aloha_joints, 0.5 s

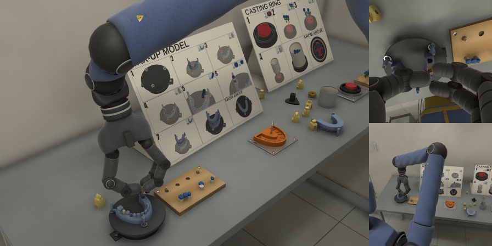R joints 134 -1 -121 102 -54 55 -74, 584 144 73, -29 -11 -95, -7 -99 13, 0, tips 0 -12 159, 15 11 161, -15 9 159. Torso joints 461. Base. Camera -38 364 658, 75 -39 -54, -47 -88 -1
[2.345, -0.009, -2.112, 1.781, -0.938, 0.957, -1.296, 0.00, 0.000, -0.012, 0.159, 0.015, 0.011, 0.161, -0.015, 0.009, 0.159, 0.461, 0.000, 0.000, 0.000]

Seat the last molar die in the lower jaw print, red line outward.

[2.343, -0.011, -2.114, 1.792, -0.940, 0.933, -1.282, 0.00, 0.000, -0.011, 0.157, 0.015, 0.009, 0.159, -0.015, 0.009, 0.160, 0.461, 0.000, 0.000, -0.001]
